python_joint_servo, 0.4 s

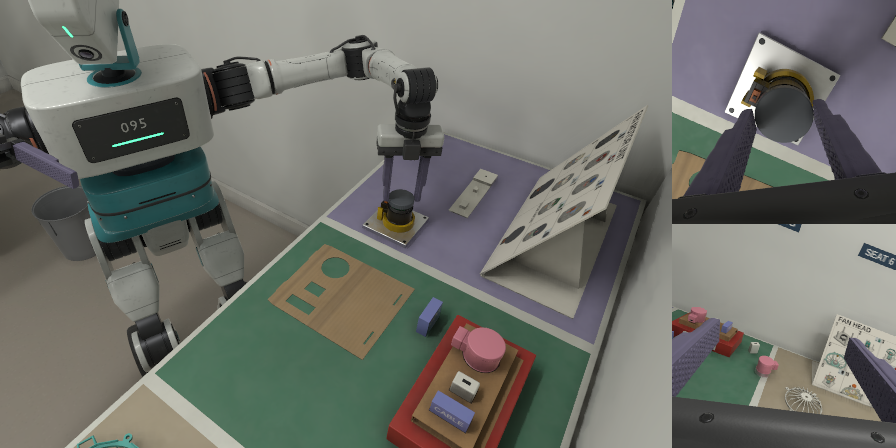R joints 49 55 0 144 -114 71 24, 444 -173 1166, 85 52 -7, 52 -83 19, 128. L joints 116 78 -103 93 -83 102 166, 415 479 895, 0 0 -100, 50 87 0, 59. Torso joints 230. Base. Camera 1029 -46 1531, -64 37 -68, 50 87 1
right.servo_j([0.854, 0.956, 0.003, 2.509, -1.996, 1.247, 0.417])
right.gripper.move(0.128)
left.servo_j([2.029, 1.355, -1.802, 1.629, -1.456, 1.784, 2.898])
left.gripper.move(0.059)
torso.move(0.230)
base.move(0.000, 0.000, 0.000)

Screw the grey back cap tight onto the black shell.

left.servo_j([2.013, 1.355, -1.808, 1.638, -1.465, 1.761, 2.898])
left.gripper.move(0.050)
